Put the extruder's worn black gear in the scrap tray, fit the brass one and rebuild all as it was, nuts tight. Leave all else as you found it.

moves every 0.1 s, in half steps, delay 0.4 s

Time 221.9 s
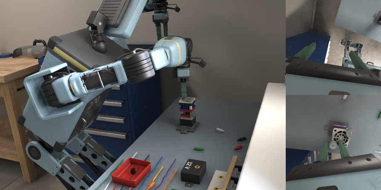C519 R536617568500600500503500400033e491564505 L522568663501600500466500406110e466538711

R500500500502382500500
R500500500500382500500
R500500500500382498500
R500500500500382500500e500504500
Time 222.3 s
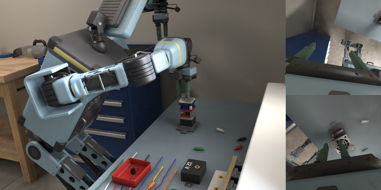C519 R536618568500600500580500439033e491567505 L522568663501600500466500406110e466538711

R500500500500382500500
R500500500500382500500
R500500500500382500500
R500500500502384500500
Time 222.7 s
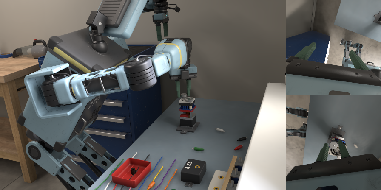C519 R535617568500600500597500524033e492571505 L522568663501600500466500406110e466538711

R500500500502386500500
R500500500500388500500
R500500502500386500500
R500500500500430500487e498488500
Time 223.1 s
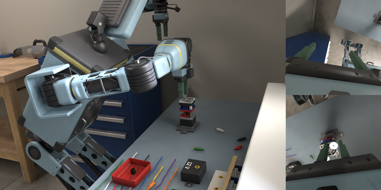C519 R535617568500600500541500591033e492572505 L522568663501600500466500406110e466538711

R500500500500520500500e494468497 Le500498500
R500500500500588500500
R500500500498612500500
R500500500498618500494
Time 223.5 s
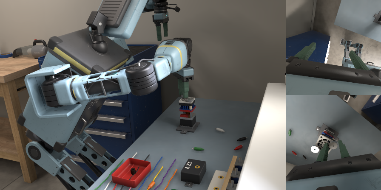C519 R535618568499600500462499592031e493575505 L522568663501600500466500406110e466538711

R500500500500620500500e496484499
R500500500500618500500
R500500500500616500500
R500500498500618500500
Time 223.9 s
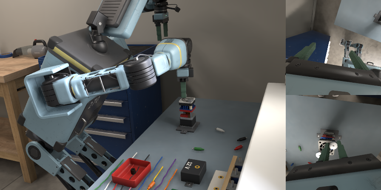C519 R536618568500600500523500597025e492570505 L522568663501600500466500406110e466538711

R498500498500618502500e494480499
R498500498500618502500
R498500498498618502500
R498500498498618502500
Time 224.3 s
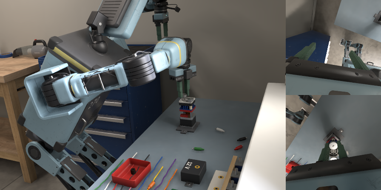C519 R536618568500600500591500542025e491567505 L522568663500600500466500406110e466538711

R498500500498612502500e498494502
R498500500500610502500
R498500500500612502500
R498500500498616502500
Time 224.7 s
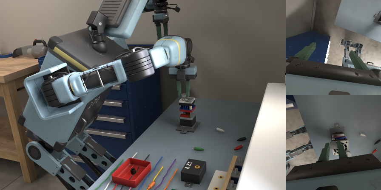C519 R536618568500600501590500456025e490563505 L522568663501600500466500406110e466538711

R496500499498618502500
R496500499498618500500
R496500499500618500500e493474507
R498502500500618502500
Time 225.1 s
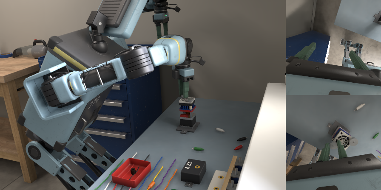C519 R536618568500600501526501403025e490561506 L522568663501600500466500406110e466538711

R498502500500618502500
R498502502500618502500
R498502502498618502500
R498502502498608502500
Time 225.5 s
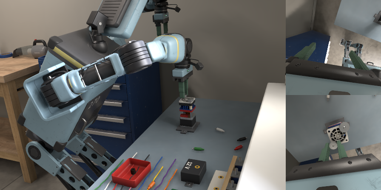C519 R536618568501600501441501420025e488556507 L522568663500600500466500406110e466538711

R498502502500564502500
hold
hold
R500500500500500500500
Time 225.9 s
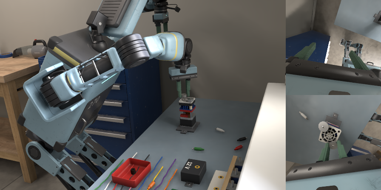C519 R536618568500600500400500496025e487552509 L522568663500600500466500406110e466538711

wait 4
R498500500500448500510e512532486
R498500500502398500508
R498500500502382500500
R500498500500382500500
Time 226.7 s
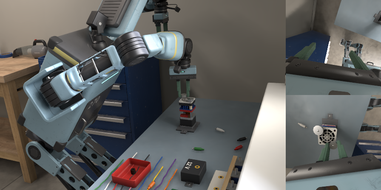C519 R536618568500600500401500514025e486550510 L522568663501600500466500406110e466538711

R500500500500384500500
R500500500500382500500
R500500500502382500500
R500500500502384500500e505516497
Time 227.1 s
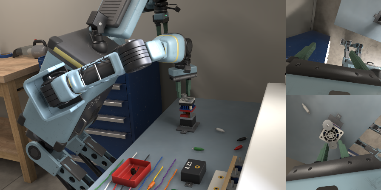C519 R535618568500600500410500455033e488556507 L522568663500600500466500406110e466538711

R500500500500386498500e501506496
R500500500500390498500e500502498
R500500500500388500500
R502500500500386500500
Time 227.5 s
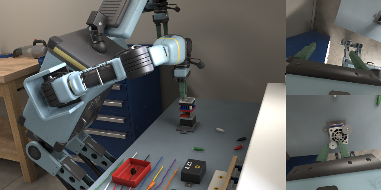C519 R535618568500600500478500402033e490562506 L522568663501600500466500406110e466538711

R502500500500384500500
R500500500502382500500
R500500500502382500500e502510498
R500502500500382500500
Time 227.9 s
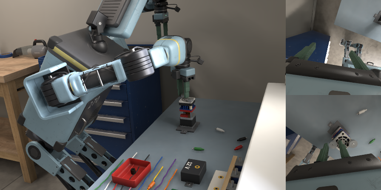C519 R535617568500600500560500420033e490563505 L522568663501600500466500406110e466538711

R500500500500382498500
R500500500500382500500
R500500500500382500500
R500500502500382500500
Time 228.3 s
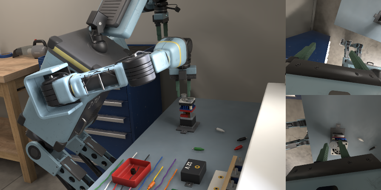C519 R536618568500600501600500496033e491567505 L522568663500600500466500406110e466538711

R500500500500382500500
R500500500500382500500e500506498
R500500500502382500500
R500500500500388500484
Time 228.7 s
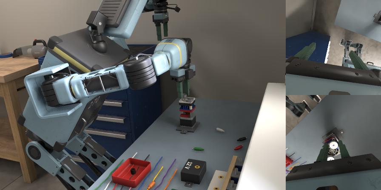C519 R536618568500600500566500575033e492570505 L522568663501600500466500406110e466538711

R500500500500460500500
R500500500500550500500
R500500498500600500500
R500500498500610500500e498486500 Le498500500
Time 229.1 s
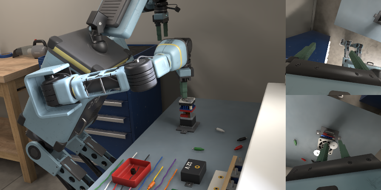C519 R536618568500600500482500598033e492572505 L522568663501600500466500406110e466538711

R500500498500612500500
R500500498500612502500
R500500498500612502500
R500500498498612500500
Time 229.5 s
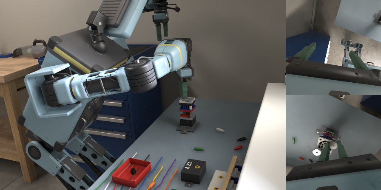C519 R536618568500600500498500600025e492572505 L522568663501600500466500406110e466538711

R500500498498612500500
R498500498498610502500e496482501
R498502498498610502500
R498502498500612502500
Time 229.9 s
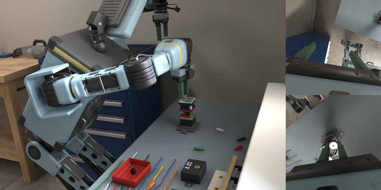C519 R536618568500600501574500568025e492570505 L522568663501600500466500406110e466538711

R498502498500612502500
R498502498500612502500
R498502498500610502500
R498502498500610502500e497482506
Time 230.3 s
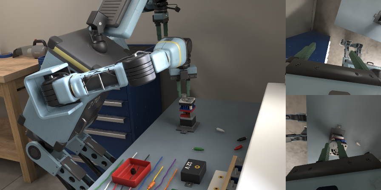C519 R536618568500600500600500490025e491567505 L522568663501600500466500406110e466538711

R498502498500612502500
R498502498500612502500
R498502500500612502500
R498502500500612502500
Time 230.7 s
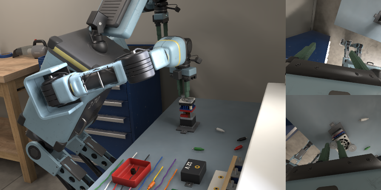C519 R536618568501600501559500419025e490564505 L522568663500600500466500406110e466538711

R498502500500610502500e493476507
R498502500500612502500
R498502500500612502500
R498502500500608502500
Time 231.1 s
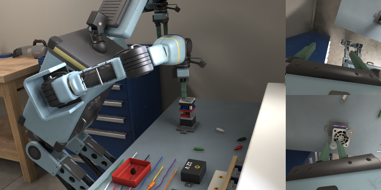C519 R536618568501600500478501402025e489560506 L522568663500600500466500406110e466538711

R498502500500574502500
R500500500500478500500
hold
R500500500500482500490
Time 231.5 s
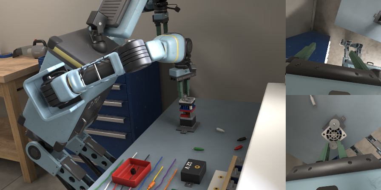C519 R536618568501600501413501451025e488555507 L522568663501600500466500406110e466538711

hold
hold
R500500500500518500500
R500500500500538500500
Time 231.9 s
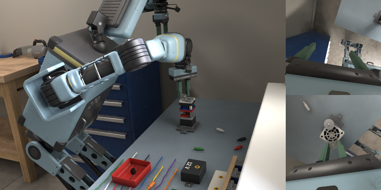C519 R536618568500600501408500461024e488555508 L522568663500600500466500406110e466538711

R500500498498546500500
R500500498498546500500
R500500500500544500500
R500500500500540500500
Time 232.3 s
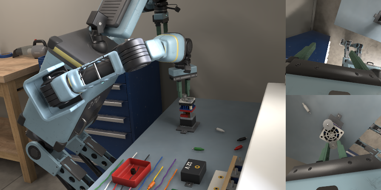C519 R536618568500600501405500469024e488555508 L522568663501600500466500406110e466538711

R500500500500530500500
R500500500500522500500
hold
hold
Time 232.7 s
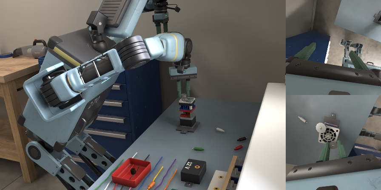C519 R536618568501600500400501501024e487553509 L522568663501600500466500406110e466538711

hold
R500500500500502500512
hold
hold
